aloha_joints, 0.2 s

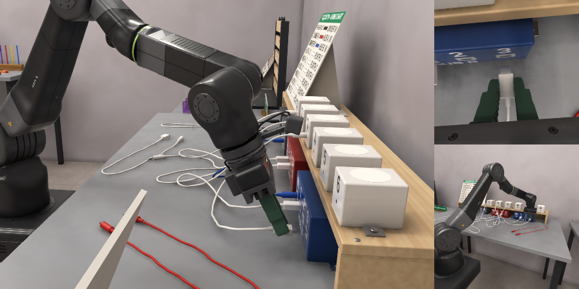R joints 25 47 58 14 51 -32, 692 -316 49, 45 0 -89, 1 -100 0, 17. Torso joints 299. Base. Camera 642 -938 362, -8 96 -28, 100 9 1
[0.434, 0.828, 1.008, 0.249, 0.887, -0.560, 0.16, 0.299, 0.000, 0.000, 0.000]

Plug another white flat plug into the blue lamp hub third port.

[0.433, 0.834, 0.997, 0.248, 0.891, -0.556, 0.09, 0.299, 0.000, 0.000, 0.000]
